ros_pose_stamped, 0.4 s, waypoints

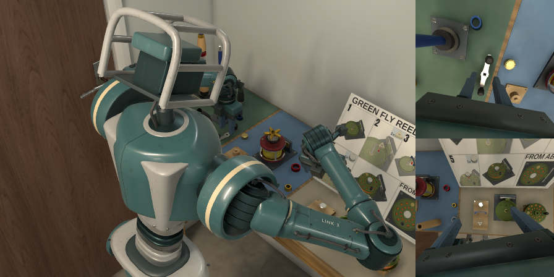R 435 -152 202, 40 8 -92, 26 -96 3, 110. L 502 341 40, -1 0 -100, 1 -100 0, 36. Base. Camera -523 -843 1336, 47 60 -65, 76 -65 -4
right_pose: {position: {x: 0.4353, y: -0.1524, z: 0.2020}, orientation: {x: -0.970, y: -0.132, z: -0.206, w: 0.014}}
right_gripper: {position: 0.1095}
left_pose: {position: {x: 0.5022, y: 0.3415, z: 0.0398}, orientation: {x: 1.000, y: 0.006, z: -0.007, w: 0.001}}
left_gripper: {position: 0.0363}
base: {forward: 0.0000, left: 0.0000, turn_left: 0.000}

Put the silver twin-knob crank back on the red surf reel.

right_pose: {position: {x: 0.4355, y: -0.1523, z: 0.2019}, orientation: {x: -0.970, y: -0.132, z: -0.206, w: 0.014}}
left_pose: {position: {x: 0.5020, y: 0.3421, z: 0.0135}, orientation: {x: 1.000, y: 0.002, z: -0.005, w: 0.001}}
base: {forward: 0.0001, left: -0.0001, turn_left: -0.001}
